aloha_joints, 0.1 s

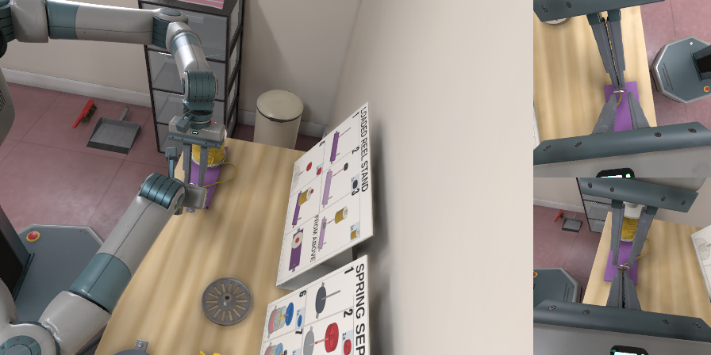R joints 64 43 -71 115 -97 57 -15, 570 -45 860, 12 66 -74, 98 -18 1, 2. L joints 79 24 -80 101 -93 83 -25, 575 -2 862, -5 -26 -96, -98 18 0, 25. Torso joints 636. Base. Camera 667 -726 1668, 9 68 -73, 99 -2 10
[1.375, 0.412, -1.399, 1.757, -1.622, 1.452, -0.431, 0.20, 1.120, 0.753, -1.235, 2.001, -1.693, 1.002, -0.264, 0.02, 0.636, 0.000, 0.000, 0.000]

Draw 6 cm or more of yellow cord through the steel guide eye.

[1.396, 0.415, -1.386, 1.760, -1.599, 1.470, -0.429, 0.25, 1.108, 0.793, -1.228, 2.014, -1.671, 0.996, -0.297, 0.00, 0.636, 0.000, 0.000, 0.000]
